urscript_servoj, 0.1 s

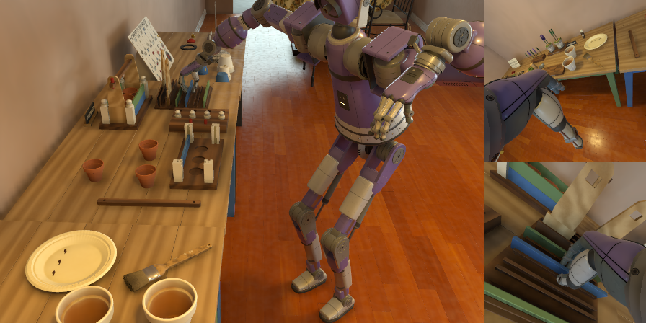R joints 87 103 -106 70 133 -15 -23, 276 -726 845, 0 0 -100, 82 -57 0, 19, tips 15 30 124, 21 63 125, 4 64 125, -12 64 122. L joints 91 113 -35 116 106 -77 12, 342 442 1192, 0 0 -100, -100 0 0, 96, tips 15 12 123, 21 -106 124, 4 -106 125, -13 -107 122. Torso joints 432. Base. Camera 1138 1028 1663, -47 -71 -53, -84 54 1
servoj([1.5186, 1.7913, -1.8535, 1.2283, 2.3140, -0.2691, -0.3983]) # right
rq_move(206) # right
set_thumb([0.015, 0.030, 0.124]) # right
set_index([0.021, 0.063, 0.125]) # right
set_middle([0.004, 0.064, 0.125]) # right
set_ring([-0.012, 0.064, 0.122]) # right
servoj([1.5849, 1.9667, -0.6108, 2.0161, 1.8549, -1.3498, 0.2044]) # left
rq_move(0) # left
set_thumb([0.015, 0.012, 0.123]) # left
set_index([0.021, -0.106, 0.124]) # left
set_middle([0.004, -0.106, 0.125]) # left
set_ring([-0.013, -0.107, 0.122]) # left
set_torso([0.432])
set_base([0.000, 0.000, 0.0000])

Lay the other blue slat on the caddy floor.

servoj([1.5159, 1.7909, -1.8511, 1.2289, 2.3115, -0.2695, -0.3958]) # right
rq_move(222) # right
set_thumb([0.015, 0.037, 0.124]) # right
set_index([0.022, 0.059, 0.125]) # right
set_middle([0.004, 0.059, 0.125]) # right
set_ring([-0.012, 0.065, 0.122]) # right
set_base([0.000, 0.000, -0.0002])
